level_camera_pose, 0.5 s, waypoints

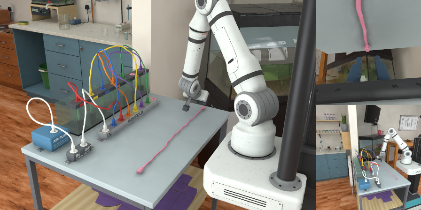R 225 619 1398, 38 65 66, -87 0 49, 26. Camera 671, 1 42 91, 100 -2 0
R556655600538565566413500549026

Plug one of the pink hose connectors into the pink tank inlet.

R559664604538564567413500549026
